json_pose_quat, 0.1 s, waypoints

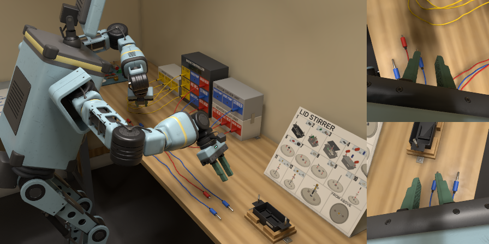R 411 -613 128, 26 -55 -79, -91 -42 -1, 28. L 415 60 125, 28 54 -79, 89 -45 1, 28. Base. Camera -339 -1568 970, 46 76 -47, 86 -51 0
{"right": {"position": [0.411, -0.613, 0.128], "rotation": [0.171, 0.795, -0.512, 0.276], "gripper": 0.028}, "left": {"position": [0.415, 0.060, 0.125], "rotation": [0.167, -0.806, -0.495, -0.278], "gripper": 0.028}, "base": [0.000, 0.000, 0.000]}

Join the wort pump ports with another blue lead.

{"right": {"position": [0.412, -0.613, 0.105], "rotation": [0.190, 0.756, -0.568, 0.263]}, "left": {"position": [0.415, 0.058, 0.103], "rotation": [0.185, -0.770, -0.549, -0.266]}}
